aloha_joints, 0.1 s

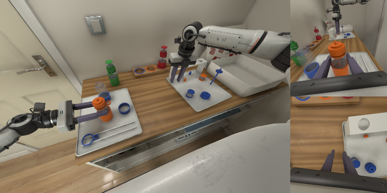R joints 100 57 -100 88 -87 85 41, 519 -362 962, 7 -1 -100, -20 -98 -1, 31. L joints 52 58 -72 98 -32 40 -90, 468 73 950, 14 -95 -27, -99 -15 0, 56. Torso joints 374. Base. Head -20 49. Camera 143 -27 1341, 62 -23 -75, -34 -94 0
[0.903, 1.005, -1.264, 1.719, -0.562, 0.705, -1.576, 0.44, 1.743, 1.001, -1.748, 1.532, -1.519, 1.488, 0.722, 0.24, 0.374, 0.000, 0.000, 0.000, -0.351, 0.849]

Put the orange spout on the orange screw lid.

[0.902, 1.004, -1.263, 1.718, -0.560, 0.706, -1.577, 0.37, 1.689, 1.061, -1.743, 1.407, -1.536, 1.438, 0.462, 0.25, 0.374, 0.000, 0.000, 0.000, -0.351, 0.849]
